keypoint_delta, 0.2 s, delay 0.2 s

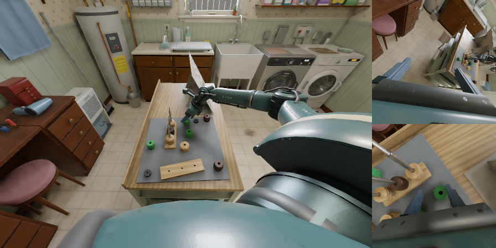R -4 496 565, -47 87 18, 35 -1 94, 57. L -523 226 -29, 0 64 77, 89 -35 29, 110. Base. Head -32 44. Camera 572, 0 70 72, 100 0 0

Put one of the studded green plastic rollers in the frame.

R513500498503506517532506512 B500500500 E500500
